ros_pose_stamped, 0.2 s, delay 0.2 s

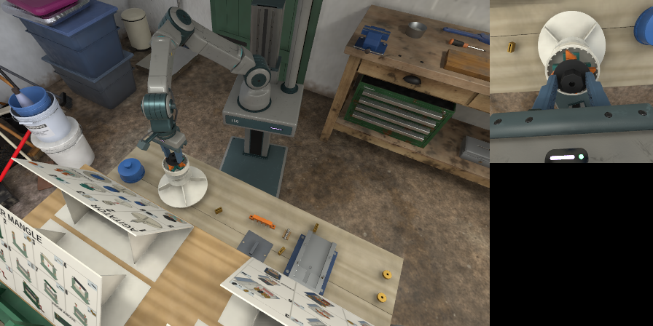R 559 -178 218, 1 0 -100, -25 -97 0, 41. Camera 1052 181 956, -57 -13 -81, -24 97 2
pose: {position: {x: 0.5590, y: -0.1783, z: 0.2178}, orientation: {x: 0.992, y: -0.124, z: 0.003, w: 0.000}}
gripper: {position: 0.0407}

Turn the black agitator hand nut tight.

pose: {position: {x: 0.5585, y: -0.1791, z: 0.2179}, orientation: {x: 0.957, y: 0.291, z: 0.003, w: -0.001}}
